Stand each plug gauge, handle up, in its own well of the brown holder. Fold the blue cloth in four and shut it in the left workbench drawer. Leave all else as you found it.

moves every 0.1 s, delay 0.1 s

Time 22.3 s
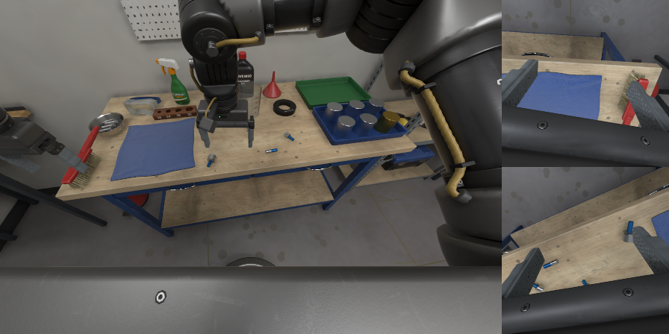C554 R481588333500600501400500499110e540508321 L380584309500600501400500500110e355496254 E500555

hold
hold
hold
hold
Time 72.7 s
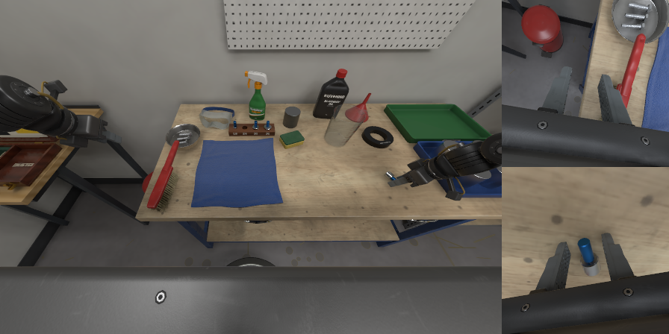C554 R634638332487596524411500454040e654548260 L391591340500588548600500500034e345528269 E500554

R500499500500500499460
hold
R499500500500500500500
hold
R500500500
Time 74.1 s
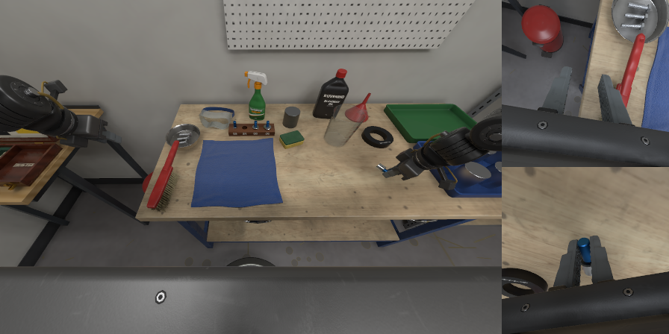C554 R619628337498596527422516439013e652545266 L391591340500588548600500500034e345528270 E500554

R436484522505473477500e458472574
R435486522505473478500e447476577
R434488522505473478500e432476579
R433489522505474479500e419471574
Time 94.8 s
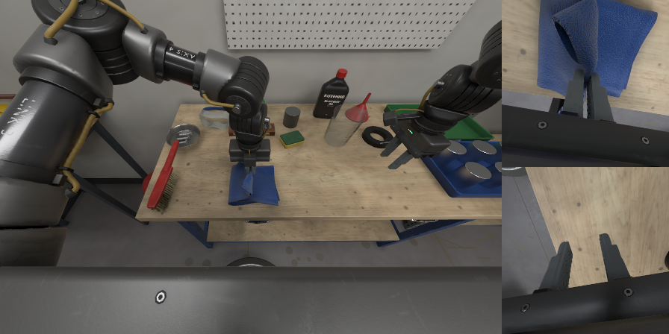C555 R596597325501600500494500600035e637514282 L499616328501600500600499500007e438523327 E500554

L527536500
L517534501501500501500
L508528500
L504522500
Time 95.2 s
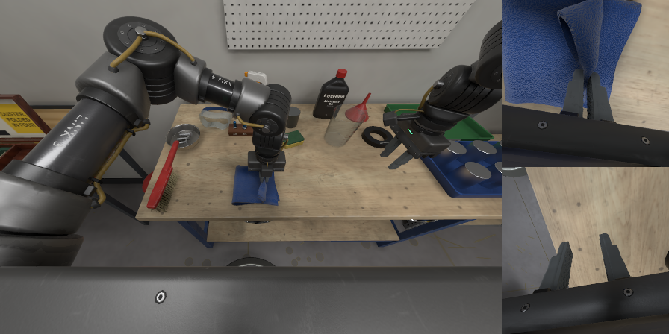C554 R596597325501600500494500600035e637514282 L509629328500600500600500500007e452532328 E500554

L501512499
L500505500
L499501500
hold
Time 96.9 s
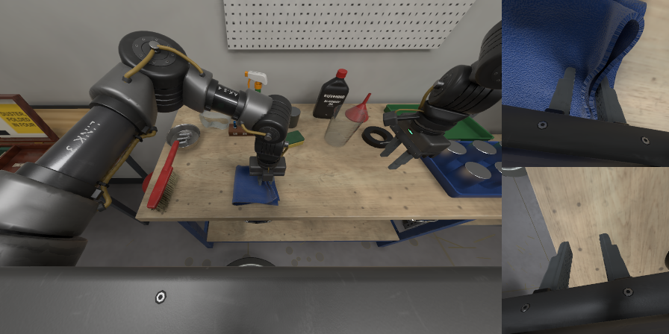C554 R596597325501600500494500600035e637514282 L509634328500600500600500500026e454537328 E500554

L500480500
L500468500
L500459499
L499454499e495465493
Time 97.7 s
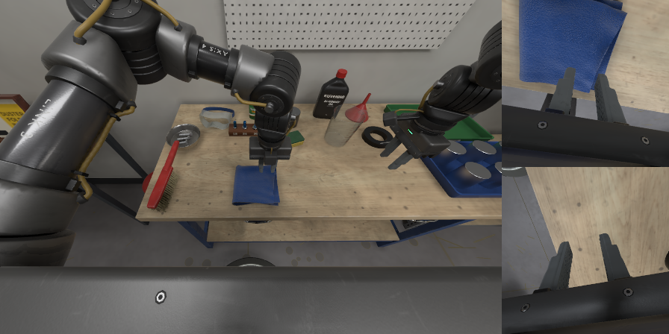C554 R596597325501600500495500600035e637514283 L509609328500600500600500500026e451518324 E500554

L500493500
hold
hold
hold
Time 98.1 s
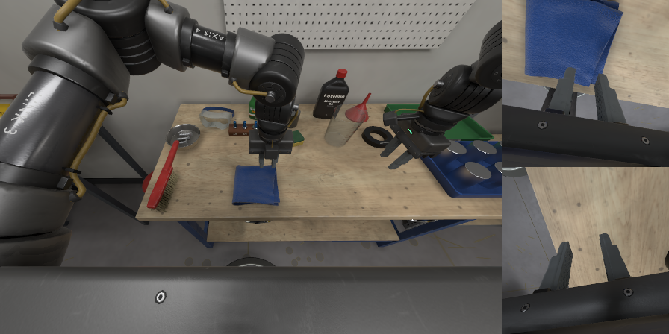C554 R596597325501600500494500600035e637514282 L509606328500600500600500500026e451517324 E500554

B497500498
B490500493
B478500485
B466501477
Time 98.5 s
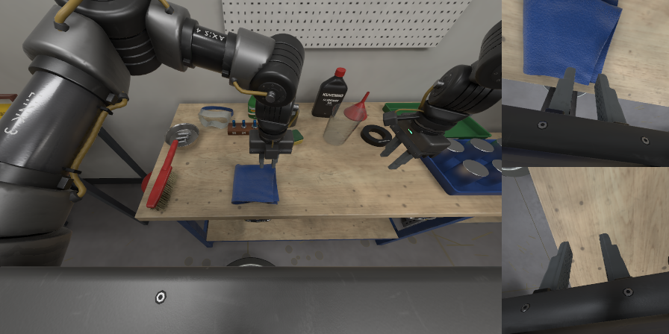C555 R596597324501600499494501600035e637514283 L509606327500600500600500500026e451517323 E500554

R501498494 B455501469
B446502464
R501499496 B439502459
R500499498 B435503456
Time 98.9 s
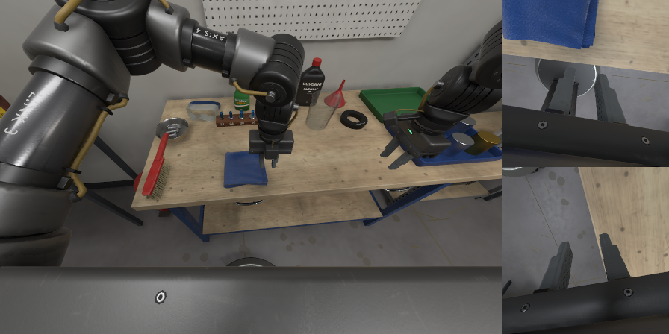C554 R596597325500600500495500600035e636514287 L509606328500600500600500500026e449517326 E500554

B431503454
L500499498 B431503455
B433503457
B437502458
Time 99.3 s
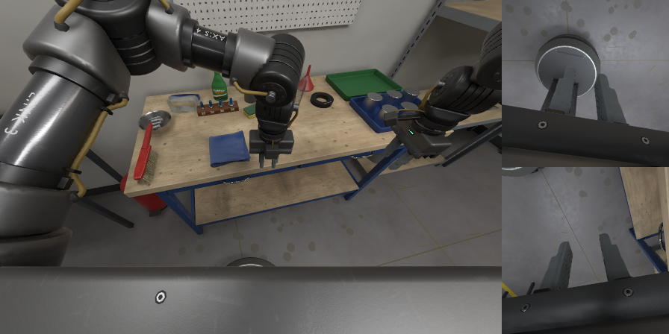C554 R596597325500600500495500600035e637514282 L509606328500600500600500500026e451517324 E500554

B443502463
B451502468
B460501473
B472501483
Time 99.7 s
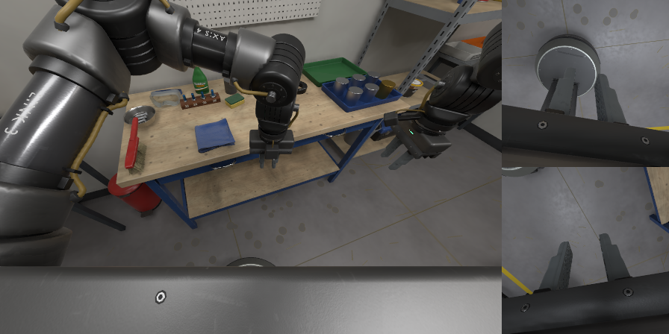C554 R597597325500600500495500600035e637514286 L509606328500600500600500500026e450517326 E500554

R498501504 L498501503 B484500490
hold
hold
hold
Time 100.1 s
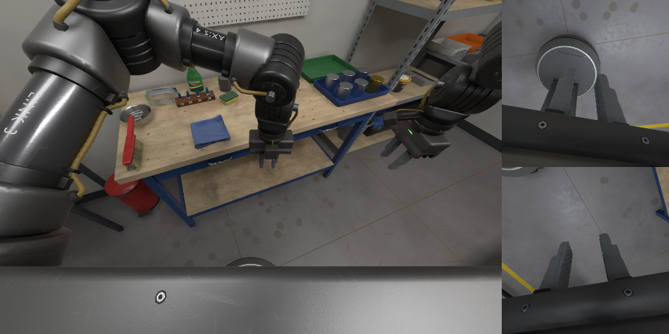C554 R596597325500600500494500600035e637514283 L509606328500600500600500500026e451517324 E500554

hold
hold
hold
hold
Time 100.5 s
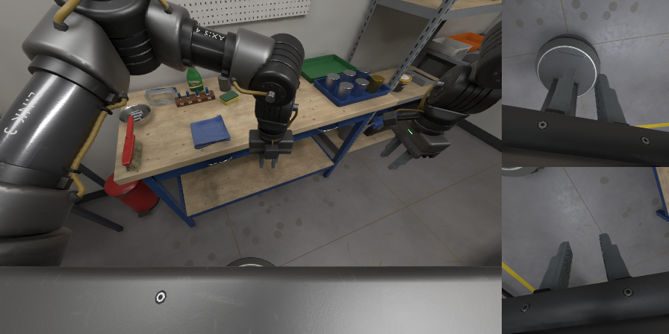C554 R596597325501600500494500600035e637514283 L509606328500600500600500500026e451517324 E500554

hold
hold
hold
hold
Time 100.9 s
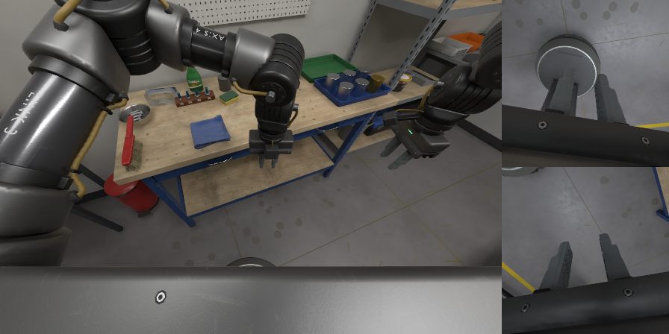C555 R596597325501600500495500600035e637514282 L509606328500600500600500500026e451517323 E500554

R489506500504499501500 L489499508500498500529
R476514503508497502500 L477499519500496500500
R458522513513496503500 L462500531500494500500
R446526523515495503500 L453502538500494500500
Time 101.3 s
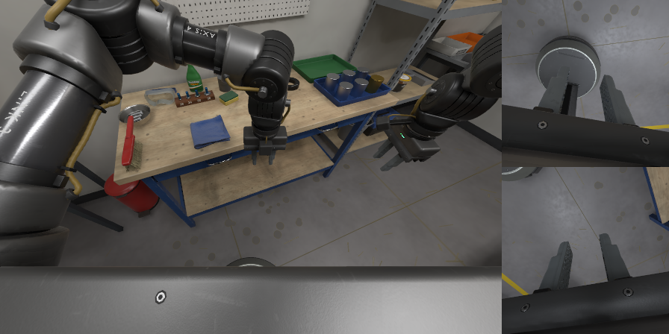C554 R591600326499600506492493599035e637515284 L504606332500600500600500503047e447517325 E500554

R437529529516495503500e470506545 L447505543500493500500
R435530529515495503500e461509551 L446506544500493500500
R435529528514496504500e455512551 L448507543500493500500
R435529526514496504500e450518551 L449507542500494500500
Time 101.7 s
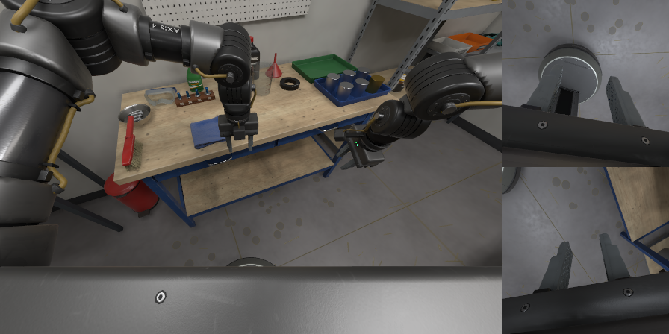C555 R568611336495597526487474596035e627518299 L485608348500600500599500512055e432518326 E500554

R434529523514496504500e446522549 L449508542500494500500
R433529521514496504500e441526546 L448508543501494500500
R432529519514496503500e436528542 L448510543501493500500
R432528518514496503500e434530536 L448510543501493500500
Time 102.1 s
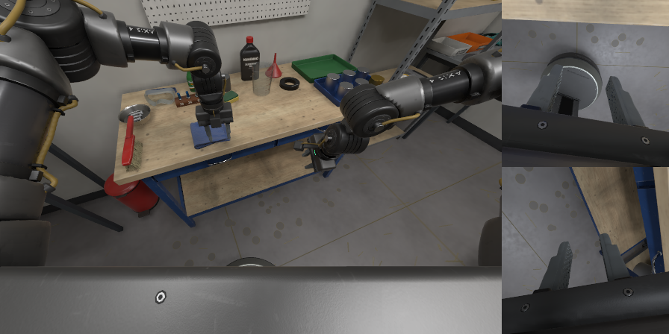C554 R543622344489590541484457589035e606526317 L465611364501600500598499520055e420521327 E500554

R432528515513495503500e432533530 L449512542500493500500
R432528513513496503500 L449514542500494501500
R431529511513496503500 L451517541500493501500
R431528510513496503500 L453519540501493501500
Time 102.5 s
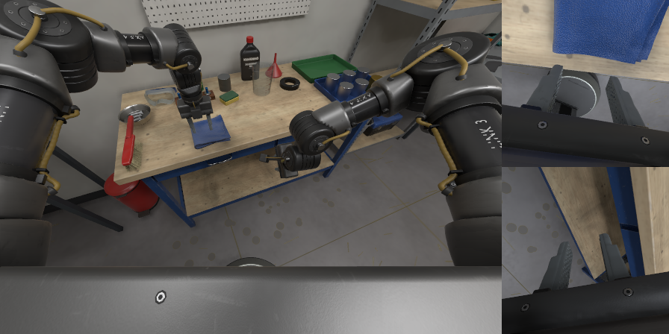C554 R518633350483582555481443580035e581537329 L446615380501600499596500528055e417526328 E500554

R430529509513496503500 L462522533501494500500
R431528509513496503500e435538498 L473522523501496500500
R432529509513496503500 L487516511
R432528511514495503500e447541489
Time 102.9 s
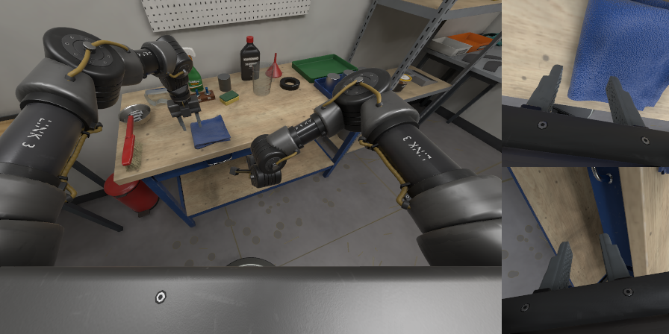C555 R492644353477572566480430569035e556553332 L432624391501600500594499535055e421537330 E500554

R433529514514496503500e459550486
R438529519513496502500e467549484
R451526523510497502500e475541484
R466520525e483529487
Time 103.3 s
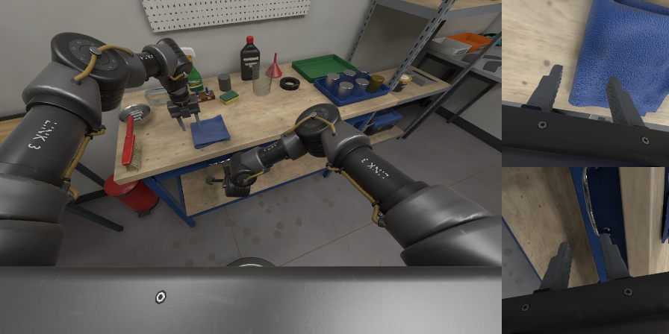C554 R468655359472559575479419556035e539570327 L432624391500600500594499535055e422538331 E500554

R482511517e492515493
Re497504498
R499500502501499500500
hold
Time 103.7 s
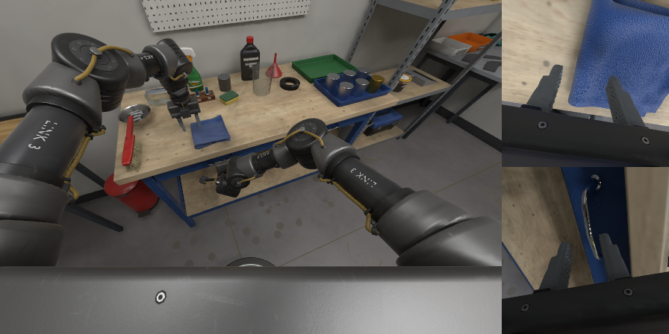C554 R461659364471557577480418553035e534577324 L432624391500600500594500535055e422538330 E500554

hold
R498502505e501503499 L501507500
R497505509e501506498 L503514500500499500500
R495509515e498513495 L503522500
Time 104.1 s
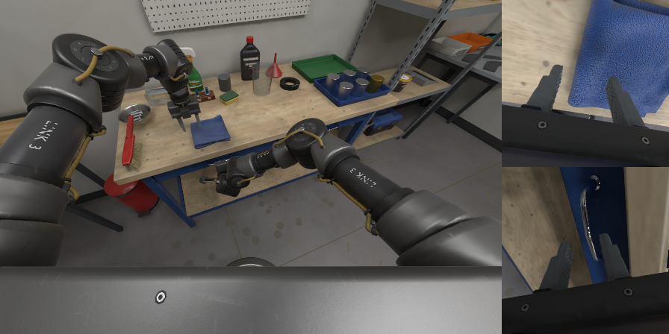C554 R460659365470556577479417552035e534577324 L432626391500600500594500535055e422539331 E500554

R493512519e498514494 L503525501
R491513521e495517492 L501525500
R491512521e494518491 L500521500
R493511518e494516491 L500514500
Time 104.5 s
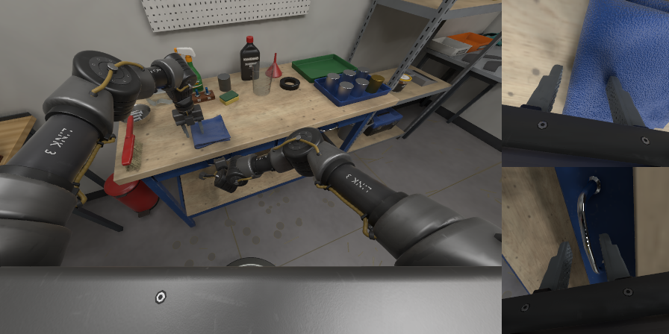C555 R458664372471556577479417552035e533582321 L433635391500600500593500536055e424545331 E500554

R495508513e495513492 L500509500
R497505508 L500506500
hold
hold
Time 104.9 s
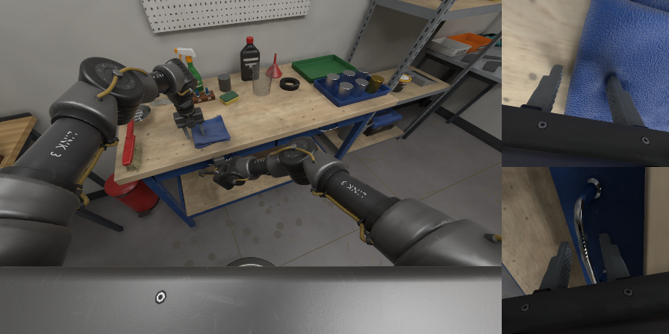C554 R456667378470556577479417552035e530588319 L433637392501600501593499536054e424548332 E500554

hold
hold
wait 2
R500501502
hold
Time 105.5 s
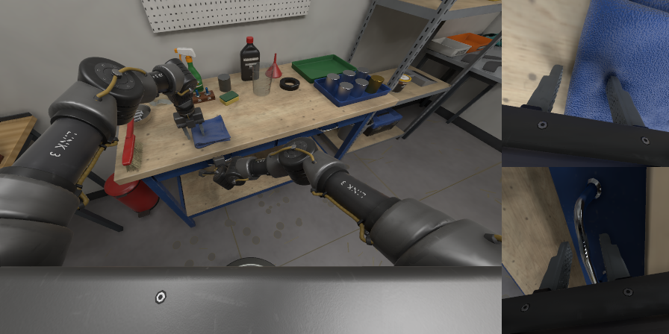C554 R456667378470556577479417552035e530588319 L433637392501600501593499536054e424548332 E500554

hold
hold
R500501501500500500465 L500505499499500501460
L500505499499500501460
L500505500499500501460
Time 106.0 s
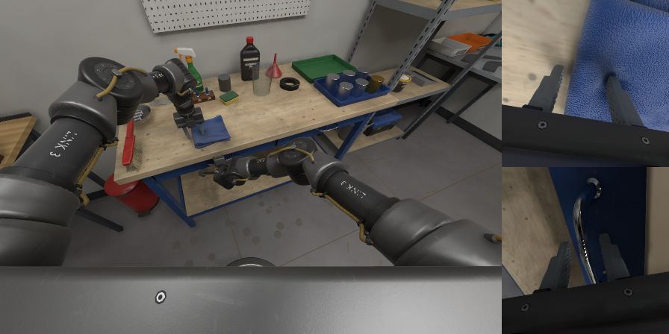C554 R456667378470556577479417552035e530588319 L433637392501600501593498536045e424548332 E500554

L498505499499500501490
L497505498499500501490
L497506498500500501492
L499506499500500501490
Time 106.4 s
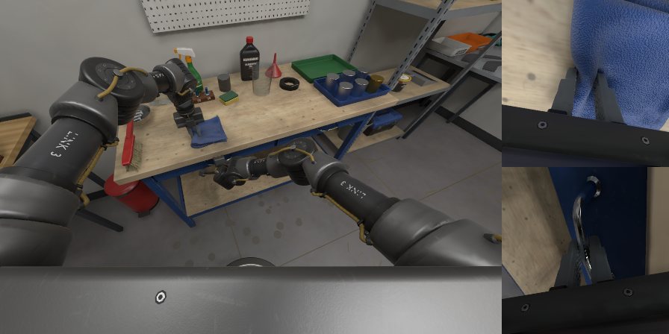C554 R456667378470556577480417552012e530588318 L433637392501600501593499536017e424548332 E500554

R499500500 L498506499499499501493
L498506499499500501494
L499506499499500501493
L498506498499500501494
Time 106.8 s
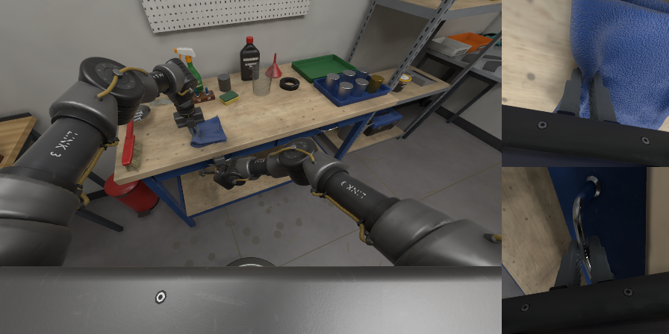C554 R456667378470556577480417552012e530588318 L433637392501600501593499536012e424548332 E500554

L498506498499500501494
L498506499499500500494
hold
hold
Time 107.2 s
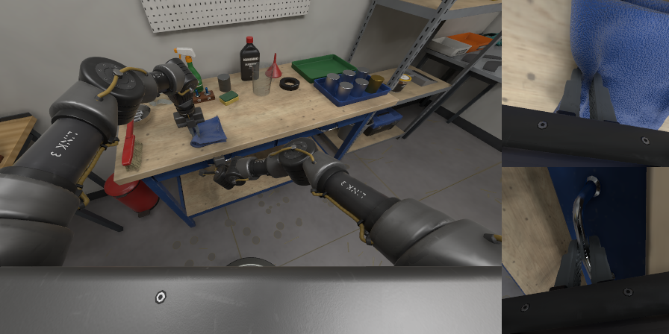C554 R456667378470556577480417552012e530588318 L433637392501600501593499536011e424548332 E500554

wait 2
R503500491 L500498497
R507500480 L501490496
R512500466 L504478494
R516500455 L507468492
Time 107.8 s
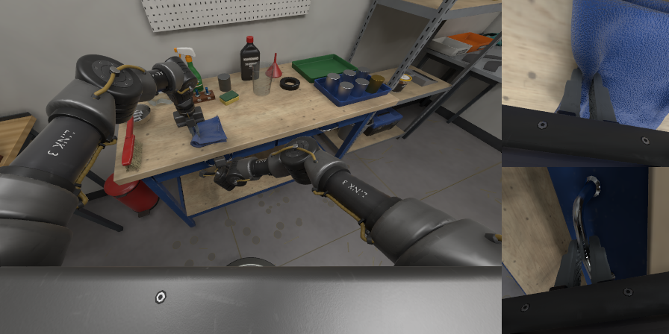C555 R458667373471556578481417552012e535587319 L434635391501600500593499536011e423544330 E500554

R518500450 L509461490
R517500451 L509460490
R516500454 L507462491
R516500455e514506500 L508463491
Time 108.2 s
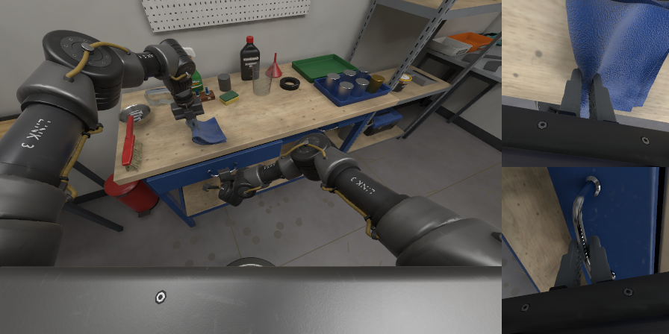C555 R464667358470556578481417552012e540588321 L436623389500600500593500536011e420536330 E500554

R516500453e513508499 L511464489
R517500451 L515463486
R517500451 L519465482
R517500451 L522467480
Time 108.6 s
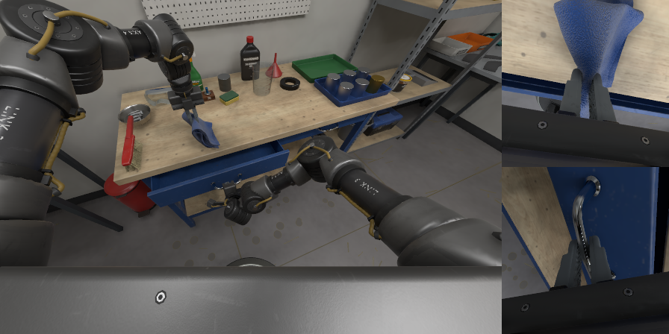C555 R470667342470556578481417552012e545590321 L440610385501600500593499536011e419526327 E500554

R516500452 L524473477e499476492
R517500451 L527476476e502474491
R517500451 L530480473e503475491
R516500452 L531482472e504480493
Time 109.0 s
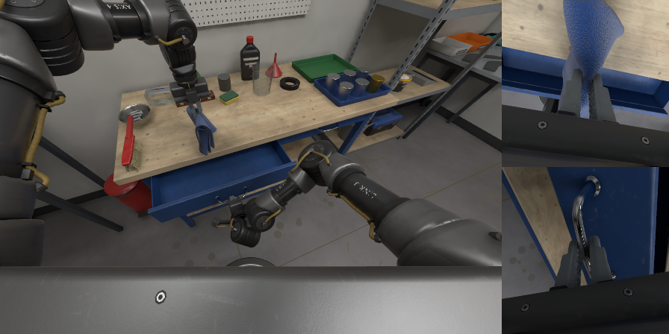C555 R477667324471556578481417552012e546593319 L449599378500600500593500536011e418517324 E500554

R514500459e500516490 L527487474500500500500e504486495
R510500467e503517490 L521491480e505489495
R505500480e503513493 L512495489
Re502506497
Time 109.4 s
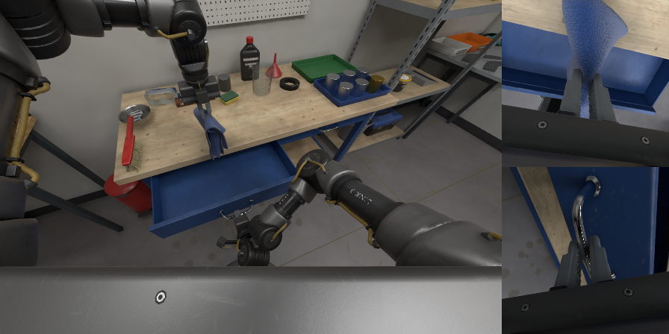C554 R483667310471556578481417552012e545599317 L459594369500600500593500536011e419510322 E500554

L500500499
hold
hold
hold
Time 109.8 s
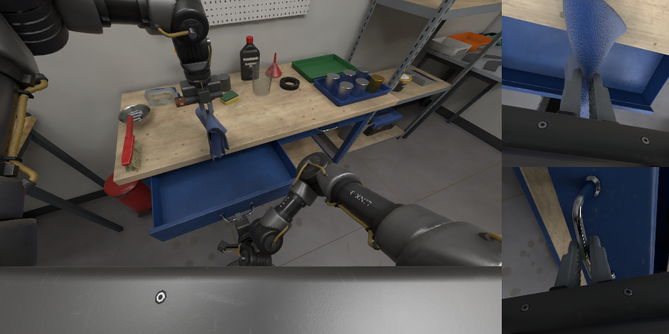C555 R483667308471556578481417552012e545600316 L460593368500600500593500536011e420509322 E500554

hold
L499499498
hold
hold
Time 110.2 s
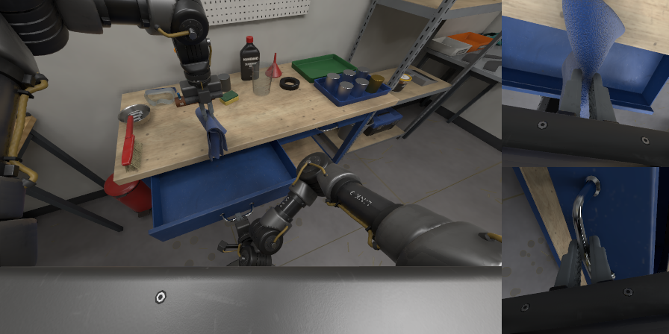C555 R483667308471556578481417552012e545600316 L460593368500600500593500536011e420509322 E500554

hold
hold
hold
hold
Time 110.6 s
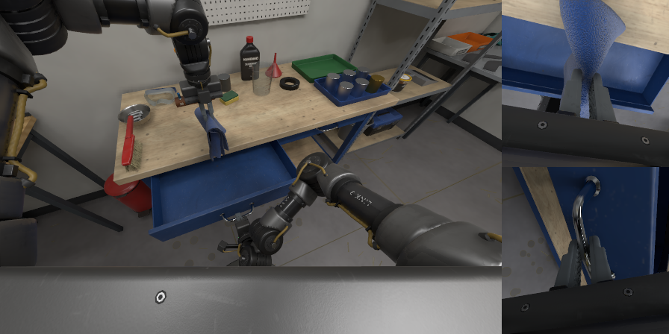C555 R483667308471556578481417552012e545600316 L460593368500600500593500536011e419509322 E500554

hold
hold
hold
hold
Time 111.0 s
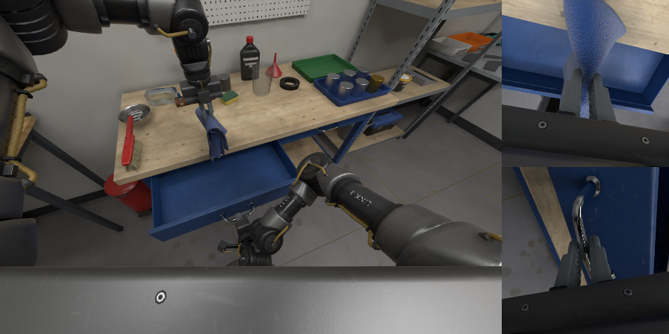C555 R483667308471556578481417552012e545600316 L460593368500600500593500536011e419509322 E500554

L508502492502500501500
L518505483504500502500
L531510473507500503500
L538514468508500503500
